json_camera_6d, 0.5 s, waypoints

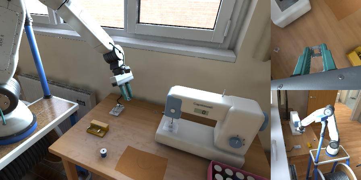R -37 33 800, 32 94 15, -68 34 -65, 23. Camera 611, 4 -87 -49
{"arm": {"position": [-0.037, 0.033, 0.800], "rotation": [0.662, -0.105, -0.742, -0.679, 0.336, -0.653], "gripper": 0.023}}

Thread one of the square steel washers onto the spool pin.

{"arm": {"position": [0.065, -0.019, 0.741], "rotation": [0.802, -0.202, -0.562, -0.445, 0.425, -0.788], "gripper": 0.000}}
